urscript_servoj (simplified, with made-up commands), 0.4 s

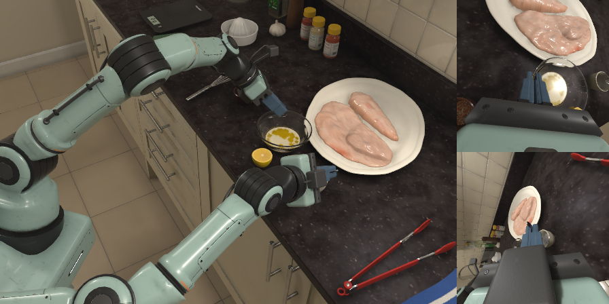R joints -12 93 92 49 70 -40 -124, 580 326 1033, 50 75 -43, 31 -62 -72, 1. L joints 0 42 -76 88 90 55 99, 437 579 970, 65 13 -75, 36 -92 16, 6. Torso joints 340. Camera 551 -339 1722, -19 68 -70, 96 26 0
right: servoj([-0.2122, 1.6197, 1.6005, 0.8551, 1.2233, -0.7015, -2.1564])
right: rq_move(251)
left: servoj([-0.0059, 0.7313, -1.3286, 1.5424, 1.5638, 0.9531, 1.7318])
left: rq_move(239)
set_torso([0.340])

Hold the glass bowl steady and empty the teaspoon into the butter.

right: servoj([-0.1762, 1.6678, 1.5622, 0.8873, 1.1882, -0.6441, -2.1318])
right: rq_move(255)
left: servoj([-0.0064, 0.7326, -1.3298, 1.5406, 1.5601, 0.9534, 1.7360])
left: rq_move(255)
